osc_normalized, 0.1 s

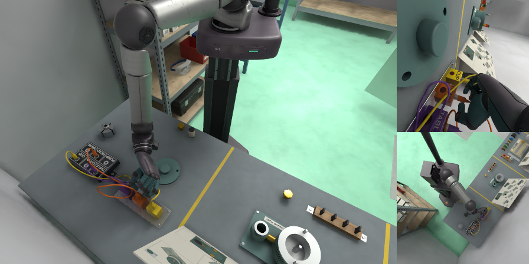R 557 -258 70, 82 -39 -43, 46 89 6, 12, tips 17 28 107, 17 66 108, 7 44 68, -10 42 61, -22 40 54. Base. Camera 834 -35 752, -64 -6 -77, -9 100 0

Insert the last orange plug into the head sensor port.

[-0.028, 0.013, 0.079, 0.007, 0.009, -0.001, 0.76, 0.000, 0.000, 0.000, -0.001, -0.007, 0.001, 0.000, -0.004, 0.008, 0.000, 0.003, 0.012, 0.003, -0.006, 0.006, 0.000, 0.000, 0.000]
